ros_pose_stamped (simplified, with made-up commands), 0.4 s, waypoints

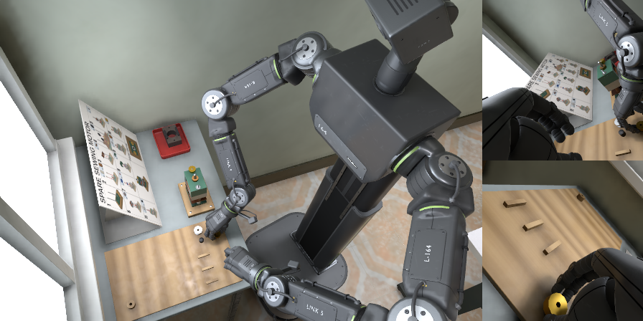R 398 -110 23, 0 0 -100, 100 2 0, 20, tips 13 23 105, 20 56 106, 5 55 106, -8 34 56, -17 33 50. L 443 64 256, 7 -28 -96, -24 92 -29, 19, tips 13 -23 105, 20 -55 106, 6 -55 105, -8 -34 55, -18 -33 50. Base. Camera 661 303 1220, -34 -44 -83, -85 52 8
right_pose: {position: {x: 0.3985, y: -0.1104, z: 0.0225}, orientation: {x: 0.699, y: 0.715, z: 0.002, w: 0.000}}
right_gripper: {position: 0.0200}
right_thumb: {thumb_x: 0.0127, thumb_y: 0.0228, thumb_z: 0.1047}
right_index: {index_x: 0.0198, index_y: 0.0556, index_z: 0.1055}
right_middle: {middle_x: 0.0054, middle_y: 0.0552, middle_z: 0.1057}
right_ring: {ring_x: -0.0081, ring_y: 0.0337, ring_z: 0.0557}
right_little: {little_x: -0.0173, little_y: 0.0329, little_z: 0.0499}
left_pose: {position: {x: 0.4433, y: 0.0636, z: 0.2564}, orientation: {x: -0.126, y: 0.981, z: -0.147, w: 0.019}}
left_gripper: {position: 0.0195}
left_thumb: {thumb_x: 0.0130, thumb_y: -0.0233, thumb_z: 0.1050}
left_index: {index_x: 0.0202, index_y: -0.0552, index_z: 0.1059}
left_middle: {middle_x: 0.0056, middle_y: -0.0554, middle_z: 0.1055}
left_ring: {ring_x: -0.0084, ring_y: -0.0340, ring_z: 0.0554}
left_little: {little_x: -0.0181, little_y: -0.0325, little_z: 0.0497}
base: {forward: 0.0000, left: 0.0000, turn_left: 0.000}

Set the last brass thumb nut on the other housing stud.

right_pose: {position: {x: 0.3985, y: -0.1109, z: 0.0356}, orientation: {x: 0.699, y: 0.715, z: 0.002, w: 0.001}}
right_gripper: {position: 0.0025}
right_thumb: {thumb_x: 0.0146, thumb_y: 0.0398, thumb_z: 0.0997}
right_index: {index_x: 0.0189, index_y: 0.0491, index_z: 0.1037}
right_middle: {middle_x: 0.0054, middle_y: 0.0486, middle_z: 0.1026}
right_ring: {ring_x: -0.0081, ring_y: 0.0338, ring_z: 0.0538}
right_little: {little_x: -0.0174, little_y: 0.0329, little_z: 0.0480}
left_pose: {position: {x: 0.4434, y: 0.0638, z: 0.2563}, orientation: {x: -0.126, y: 0.981, z: -0.147, w: 0.019}}
left_gripper: {position: 0.0199}
left_thumb: {thumb_x: 0.0131, thumb_y: -0.0227, thumb_z: 0.1050}
left_index: {index_x: 0.0202, index_y: -0.0551, index_z: 0.1059}
left_middle: {middle_x: 0.0056, middle_y: -0.0555, middle_z: 0.1054}
left_little: {little_x: -0.0179, little_y: -0.0325, little_z: 0.0497}
